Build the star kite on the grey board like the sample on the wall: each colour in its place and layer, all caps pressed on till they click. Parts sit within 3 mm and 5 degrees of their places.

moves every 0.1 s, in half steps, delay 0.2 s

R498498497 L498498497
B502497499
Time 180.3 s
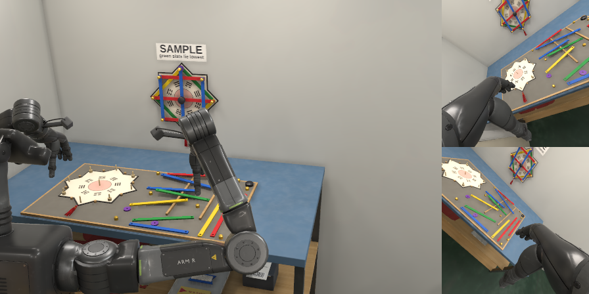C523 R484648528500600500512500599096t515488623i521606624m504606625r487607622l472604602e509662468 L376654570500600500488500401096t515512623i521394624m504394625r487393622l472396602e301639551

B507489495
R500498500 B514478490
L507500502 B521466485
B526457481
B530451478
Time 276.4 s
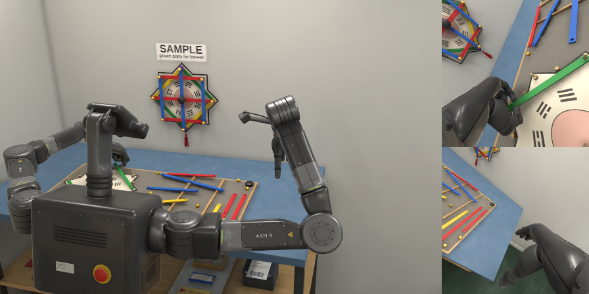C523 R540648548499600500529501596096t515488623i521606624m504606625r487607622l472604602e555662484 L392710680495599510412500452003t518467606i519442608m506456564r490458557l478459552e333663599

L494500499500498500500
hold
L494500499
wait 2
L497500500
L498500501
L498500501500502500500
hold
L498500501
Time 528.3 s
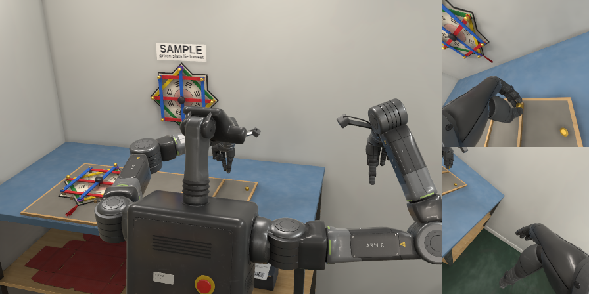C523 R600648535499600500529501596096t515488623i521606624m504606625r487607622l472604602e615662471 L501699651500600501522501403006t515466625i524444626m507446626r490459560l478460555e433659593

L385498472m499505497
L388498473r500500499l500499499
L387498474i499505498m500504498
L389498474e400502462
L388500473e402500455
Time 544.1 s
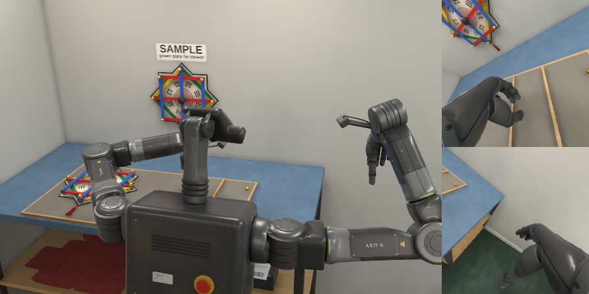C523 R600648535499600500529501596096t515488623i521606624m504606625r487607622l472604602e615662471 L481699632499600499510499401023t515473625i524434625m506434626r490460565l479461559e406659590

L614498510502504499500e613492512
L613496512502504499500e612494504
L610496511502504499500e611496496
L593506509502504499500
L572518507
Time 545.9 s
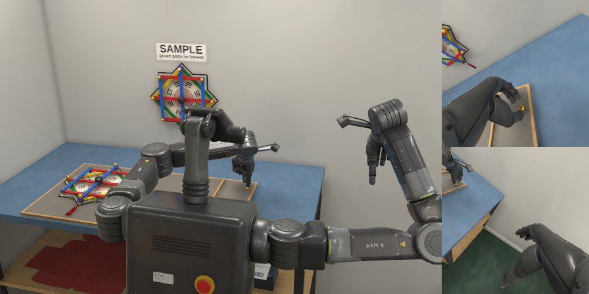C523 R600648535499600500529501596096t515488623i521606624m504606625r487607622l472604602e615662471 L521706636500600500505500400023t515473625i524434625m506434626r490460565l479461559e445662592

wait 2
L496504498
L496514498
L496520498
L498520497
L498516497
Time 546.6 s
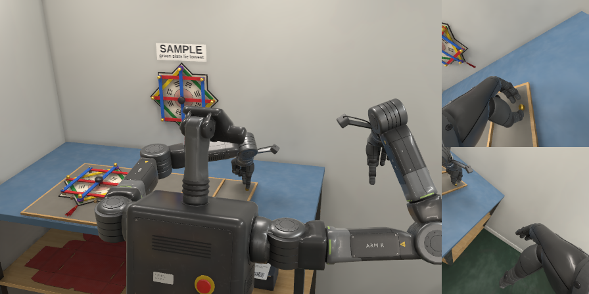C523 R600648535499600500529501596096t515488623i521606624m504606625r487607622l472604602e615662471 L521708636500600500505500400023t515473625i524434625m506434626r490460565l479461559e444663592

L497510500
L497504500
hold
Lt500496500i500503500m500504500
Lt500494500i500505500m500506500
Lt500494500i500505500
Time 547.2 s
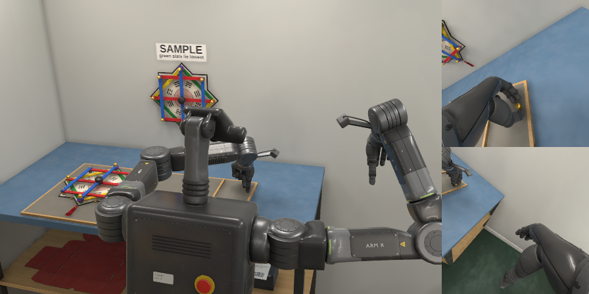C523 R600648535499600500529501596096t515488623i521606624m504606625r487607622l472604602e615662471 L521711636500600500505500400023t515472625i524434625m506434626r490460565l479461559e444665592

Lt500493499i500505500m500506499
L497498500t500493499i500505500m500506499
L496484501t500492499i500505500m500506500
L497468500t500496500i500505500m500502500
L497462500t500498499i500501499e503474498
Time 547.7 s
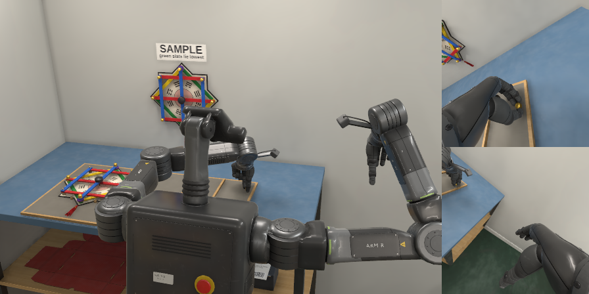C523 R600648535499600500529501596096t515488623i521606624m504606625r487607622l472604602e615662471 L521711636500600500505500400010t515467625i524441626m506443625r490460565l479461559e444665592

L499468498t501494498i499502499m500503498r500500499l500500499
L499478498t501492497i499502499m500504498r500500497l500500497
L499490498i499503499
Lr500500497
Lr500500497l501499498
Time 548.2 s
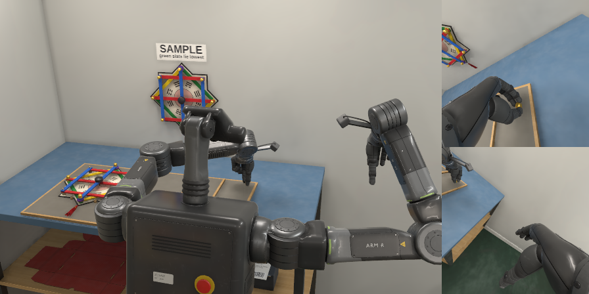C523 R600648535499600500529501596096t515488623i521606624m504606625r487607622l472604602e615662471 L521705636500600500505500400007t515465624i524443626m506444626r490460564l479461557e444660591

hold
Lt500495499r499499498l500499498
hold
L496490498
L496476498i500502500m500503499r500500501
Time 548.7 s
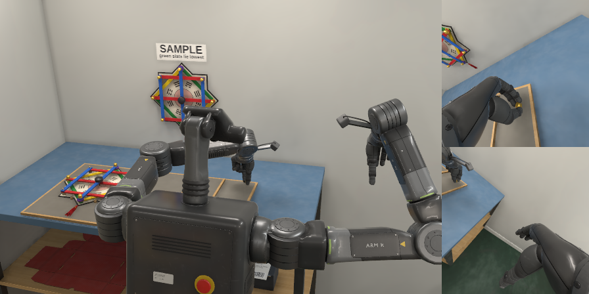C523 R600648535499600500529501596096t515488623i521606624m504606625r487607622l472604602e615662471 L521704636500600500505500400007t515465624i524443625m506444626r490459560l479460554e444660591

L485468496
L466472495
L441482494500502500500
L418490490
L400496489e403500507
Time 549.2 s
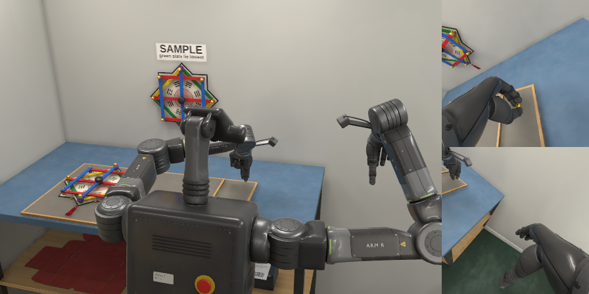C523 R600648535499600500529501596096t515488623i521606624m504606625r487607622l472604602e615662471 L518700635500600500505500400007t515465625i524443626m506444626r490459560l478459554e441658592

L389498487500502500500e393498499
L386498487t500494498i499503498m500504498
L386498487498504501500t500493498r500499499
L385500485i499503499
L386498487
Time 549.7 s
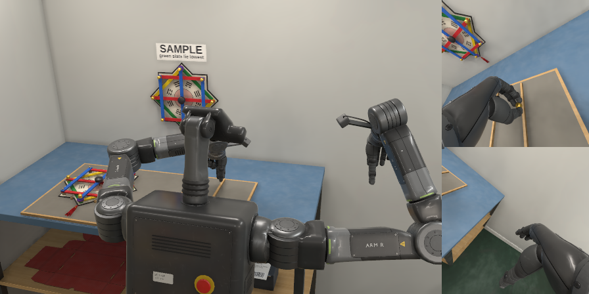C523 R600648535499600500529501596096t515488623i521606624m504606625r487607622l472604602e615662471 L491699633500600501503501400007t515465624i524444625m507444626r490459560l478459554e410659592

L386498487500502500500r500500499e394502461
L386498487
L383498486498502501500
L386498487
L386498487498502501500
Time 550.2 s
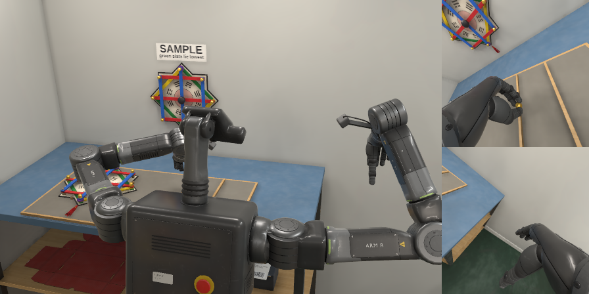C523 R600648535499600500529501596096t515488623i521606624m504606625r487607622l472604602e615662471 L465699630500600501502501400006t515465624i524443626m507444626r490458559l478459554e388660584

L383498486500502500500
L383498486500502500500
L386498487500502500500
L386498487499504498500
L386500487
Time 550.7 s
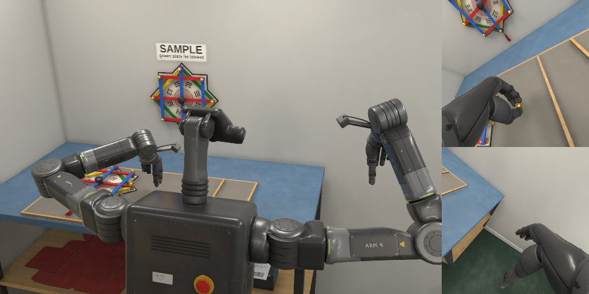C523 R600648535499600500529501596096t515488623i521606624m504606625r487607622l472604602e615662471 L433699626500600500500500400006t515465624i524443626m507444626r490458559l478459554e362664562

L386498487500502500500
L391498486
L399500487
L418504490500502500500
L445508493
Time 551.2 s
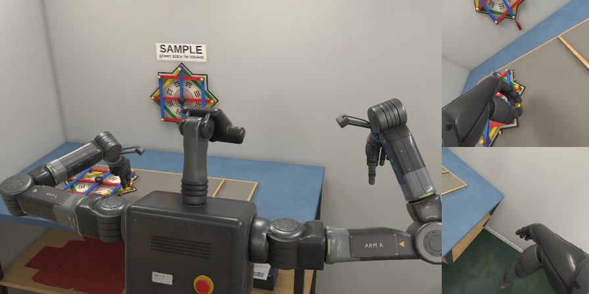C523 R600648535499600500529501596096t515488623i521606624m504606625r487607622l472604602e615662471 L405699623500600500498500400006t515465624i524443626m507444626r490458559l478459554e350666540

L472516496
L489516498
L497510500
hold
hold
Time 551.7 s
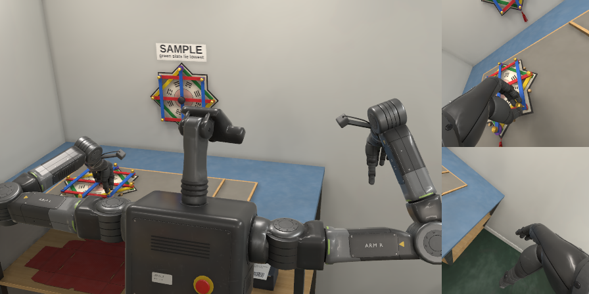C523 R600648535499600500529501596096t515488623i521606624m504606625r487607622l472604602e615662471 L395702622500600500497500400006t515465624i524443626m507444626r490458559l478459554e348666534

L502498499
hold
hold
hold
hold
L502498499
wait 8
L501500502
L501502502
L501506502
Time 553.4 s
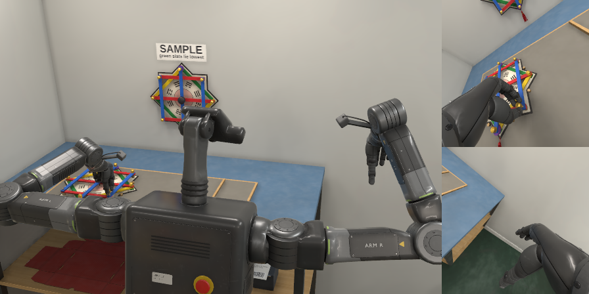C523 R600648535499600500529501596096t515488623i521606624m504606625r487607622l472604602e615662471 L395702622500600500497500400006t515465624i524443626m507444626r490458559l478459554e348666535

L500508500
L502508499
L500508497
L499506498
hold
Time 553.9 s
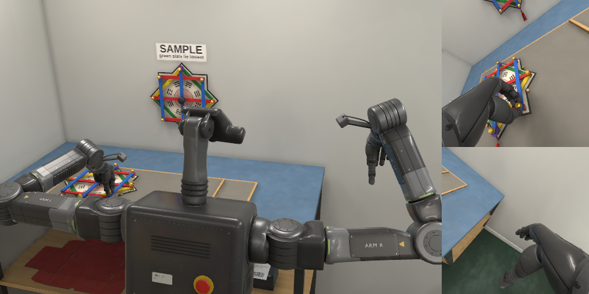C523 R600648535499600500529501596096t515488623i521606624m504606625r487607622l472604602e615662471 L396704623500600500497500400006t515465624i524444626m507444625r490458559l478459554e348666535

L500500500
hold
hold
Lt500497499i500501499m500502499
Lt500501500i500501500m500501500
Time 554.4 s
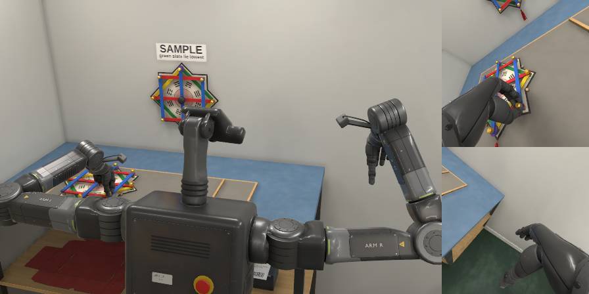C523 R600648535499600500529501596096t515488623i521606624m504606625r487607622l472604602e615662471 L395705622500600500497500400006t515465624i524444626m507444625r490458559l478459554e348666534

Li500499500m500499500
Lt500501500i500498500m500498500
Lt500502500i500497500m500497500
Lt500503500i500496500m500496500
Lt500504500i500494500m500494500r500500502l500500502
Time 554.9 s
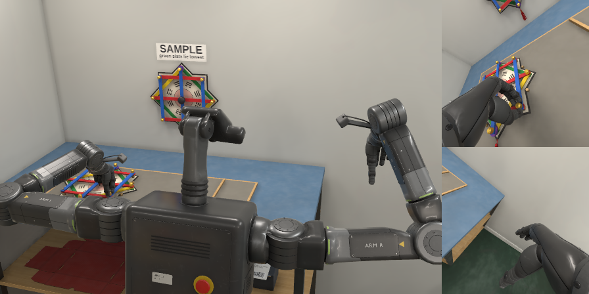C523 R600648535499600500529501596096t515488623i521606624m504606625r487607622l472604602e615662471 L395705622500600500497500400010t515468625i524442625m507443625r490458559l478459554e348666534

Lt500502500
Ll500500503
Lr500500502
L499496498
L499492498t500499500r500500502l500500501
Lt500493500i500505500m500505500r500501504l501501502
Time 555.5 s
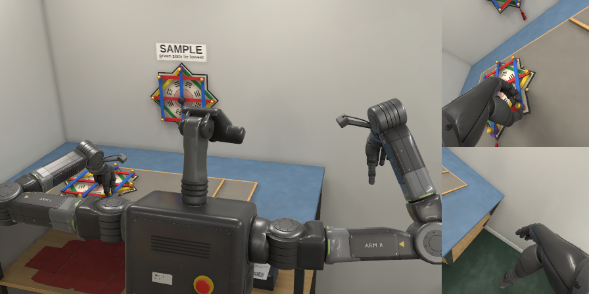C523 R600648535499600500529501596096t515488623i521606624m504606625r487607622l472604602e615662471 L395705622500600500497500400020t515471625i524436625m507436625r490459562l478460557e348666534

hold
Lt500494500i500505500m500506500
Lt500499500i500506500m500506500
Li500505500m500506500
L500498500i500506499m500501499
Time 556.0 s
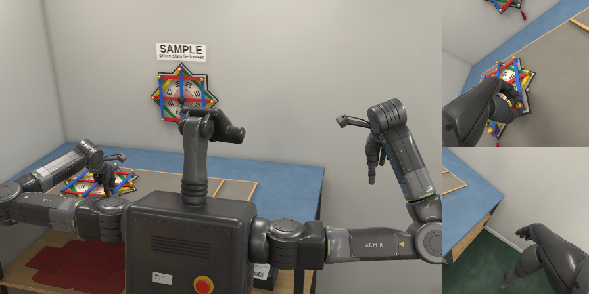C523 R600648535499600500529500596096t515488623i521606624m504606625r487607622l472604602e615662471 L395704622500600500497500400009t515466625i524441626m507442626r490460566l479461559e348666534

L500500500t501492498i499502499m499502499
L502504499t502484495i498504498m499504497r500500498l500500498
L500508497t503479493i498506498m499507497r500500497
L499510498t502483494l501500497
L500512500t503483494i498508497m500507497r500500497
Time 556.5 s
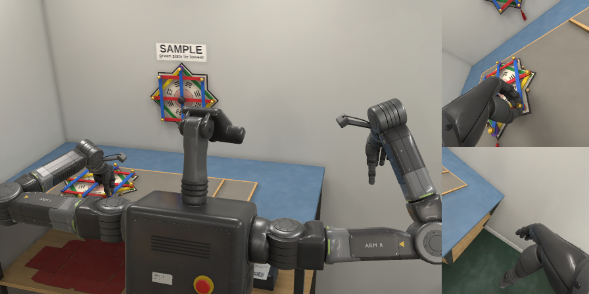C523 R600648535499600500529501596096t515488623i521606624m504606625r487607622l472604602e615662471 L395704622500600500497500400006t514465625i524444625m506445625r490460566l479461559e348666534

L500516500t503482493i498509496m500508496r500500497l501499498
L500516500t503481493r500500497l500500498
Lt503480493r500500497l500500498
Lm499507497r500500497l500500498
hold
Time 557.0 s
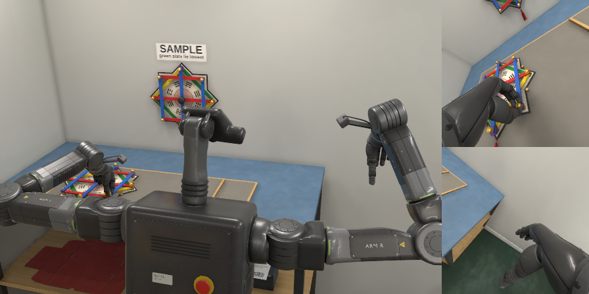C523 R600648535499600500529500596096t515488623i521606624m504606625r487607622l472604602e615662471 L395705622500600501497501400004t514464624i524445625m506446624r490460560l479460554e348666534

Lr500499498l500499498
hold
L498506501t503483494i498507497m500505498r499499498
L500500500t502488496i499505498m500504499
Lt501496499i500502500m500501500r500500501
Lt500501500i500501500m500500499
L500502500t500501500i500499500m500499499
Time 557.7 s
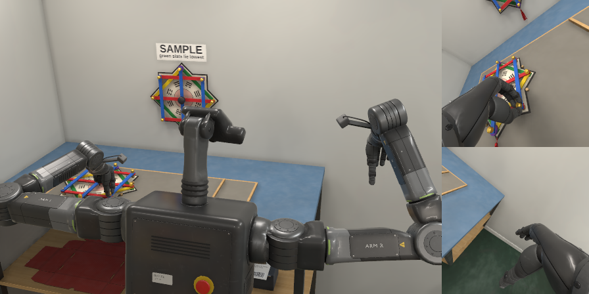C523 R600648535499600500529500596096t515488623i521606624m504606625r487607622l472604602e615662471 L395705622500600500497500400005t514464624i524444625m506445625r490459557l479459552e348666534

Lt500501500i500498500m500498500
Lt500502500i500497500m500497501
Lt500505500i500494500m500493501r500501501l500500502
Lt501507500i500492500m500491501r500502503l501502503
Lt501504500i500491500r500502503l500501505
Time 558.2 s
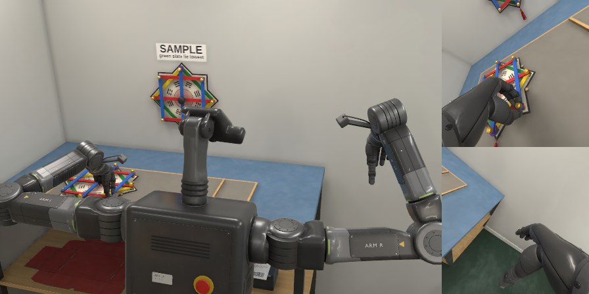C523 R600648535499600500529500596096t515488623i521606624m504606625r487607622l472604602e615662471 L395706622500600500497500400012t514468625i524441625m506441625r490459558l479459552e348666534

Li499493500r500499504
Li499498500m501499500r500499504l500500503
Li500501500l501501502
Ll500500502
Lr499500502l500500502
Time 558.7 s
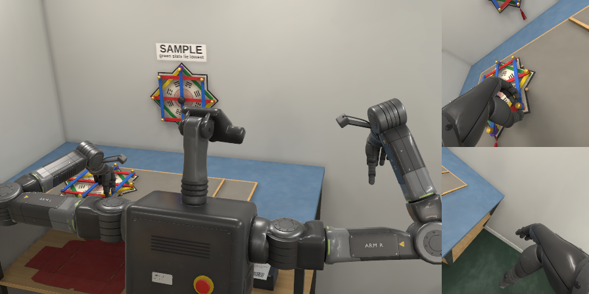C523 R600648535499600500529500596096t515488623i521606624m504606625r487607622l472604602e615662471 L395706622500600500497500400024t515473625i524433625m506434626r491460564l479461558e348666534

Lt500496500i500502500m500503500
Lt500494500i500504500m500506500r500500501
Li500504500
Lt500495500i500504500m500506500
Lt500495500i500504500m500506500
Lt500499500i500504501m500506500
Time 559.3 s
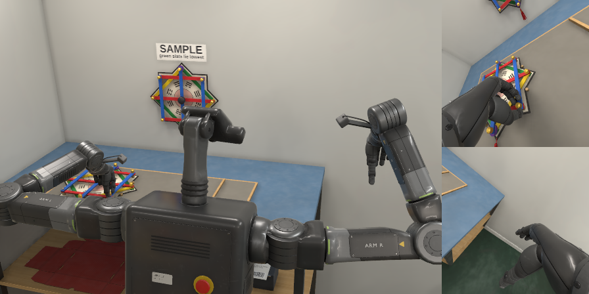C523 R600648535499600500529501596096t515488623i521606624m504606625r487607622l472604602e615662471 L395706622500600500497500400013t515467625i524438625m507441626r490460566l479461560e348666534

Li500504500m500506499
Li500506500m500501499
Li500507500
Li500506500
Lt501493499i499501499m499504499
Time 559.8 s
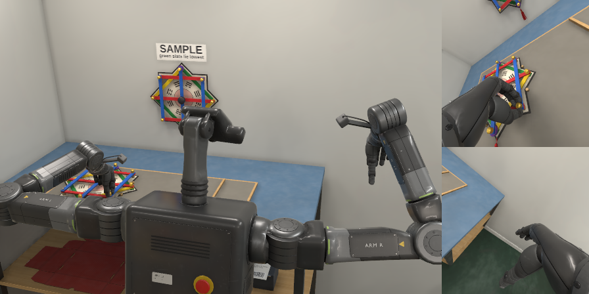C523 R600648535499600500529501596096t515488623i521606624m504606625r487607622l472604602e615662471 L395705622500600500497500400008t515467625i524443626m507444626r490460566l479461560e348666534

L499496498t501489497i498502498m499507498r500500498l500500498
L499492498t501485495i498504497m499508497r500500497l501500497
Lt501490497i499504498m500505498
L500494500i499505498r500500497l501499497
Lr500500497
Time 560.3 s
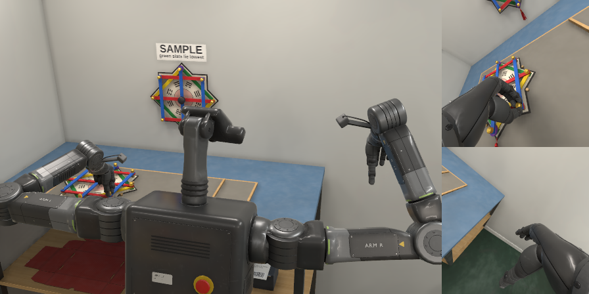C523 R600648535499600500529501596096t515488623i521606624m504606625r487607622l472604602e615662471 L395705622500600500497500400005t515465625i524444626m506446626r490460563l479461557e348666534

Ll500500498
Lr500500497l500500498
Lt501490497l500500498
Lm500505497r500499497l500499498
L499500498l500499498
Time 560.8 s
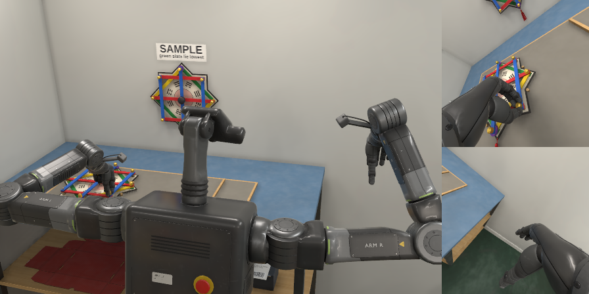C523 R600648535499600500529501596096t515488623i521606624m504606625r487607622l472604602e615662471 L395705622500600500497500400006t515465625i524444626m506445626r491460559l479460554e348666534

L499504498t501489497i499506498
L499506498t500495498i499503499m500503499
L502502499t499500500i499500500m500500501r500501501l500501501
Lt500501500i500499500m500499500
Lt500501500i500498500m500498500
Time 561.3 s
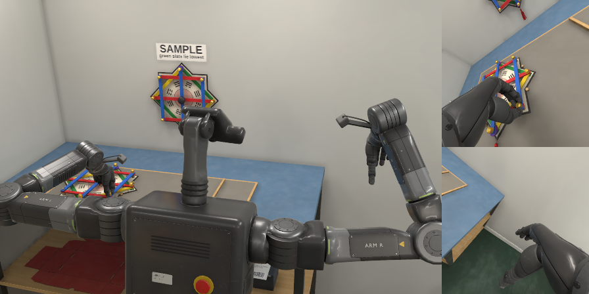C523 R600648535499600500529501596096t515488623i521606624m504606625r487607622l472604602e615662471 L395705622500600500497500400007t515466625i524444626m507445626r491459557l478459552e348666534

Lt500502500i500497500m500498500
Lt500502500i500497500m500497500
Lt500506500i500492500m500490500r500500502l500500502
Lt501503499i500492499m499489499l500500503
Li500493500m499494500r499499505
Li500498500m500499500r499500504
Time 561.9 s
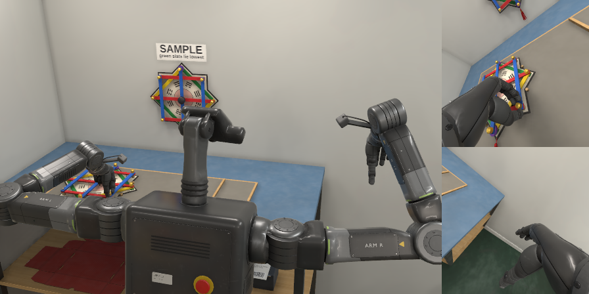C523 R600648535499600500529501596096t515488623i521606624m504606625r487607622l472604602e615662471 L395706622500600500497500400018t514471625i524437625m507438626r491460559l478460554e348666534

L499490498i500501500m500502500l500500502
L499476498i500502500r500500502
L509466496t500501501i500501500m500499500r500500502
L525468489m500499500l501500502
L545478477500502500500
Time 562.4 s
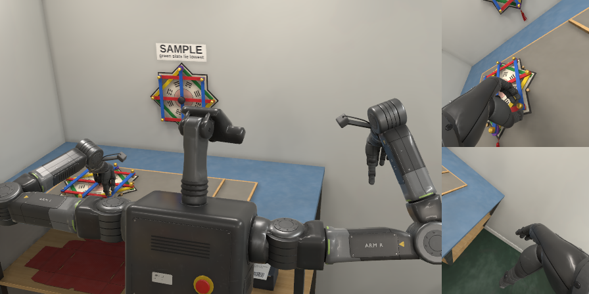C523 R600648535499600500529501596096t515488623i521606624m504606625r487607622l472604602e615662471 L396702622500600500497500400022t515472624i524435625m506435625r490460565l478460557e348665535

L567488466
L585496457500502500500l500501501
L596500455
L600498451500502500500
L602498450500504500500e527492564
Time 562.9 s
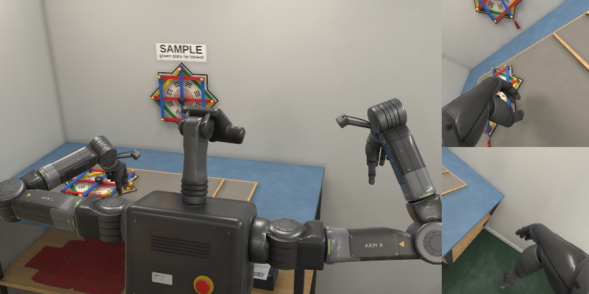C523 R600648535499600500529501596096t515488623i521606624m504606625r487607622l472604602e615662471 L411699615500600500496500400023t515472625i524435625m506434625r490460566l479461559e349665539

L600498451e538486572
L600498451e546484580
L599500449497502500500e558484586
L600498451497504500500
L600498451
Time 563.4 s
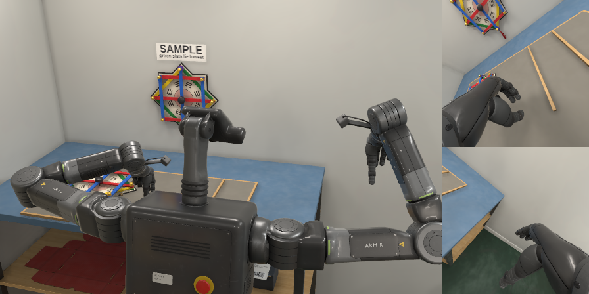C523 R600648535499600500529501596096t515488623i521606624m504606625r487607622l472604602e615662471 L439699601500600500494500400023t515472625i524435625m506434625r490460566l478461560e360663560

L600498451500502500500
L601498448500502500500
L601498448500504500500e620476578
L601498448e623460566
L598498451499502498500e625436545
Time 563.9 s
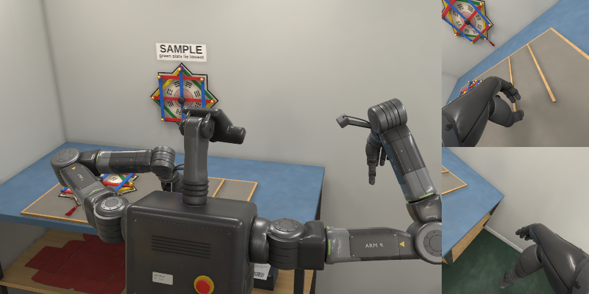C523 R600648535499600500529501596096t515488623i521606624m504606625r487607622l472604602e615662471 L462699590500600500492500400023t515472625i524435625m506434625r490460566l478461560e380660578

L599498449499502498500e627418528
L599498449e634420513
L594498453500502500500e629448507
L590500454500504500500e622454494
L578506460e603464489
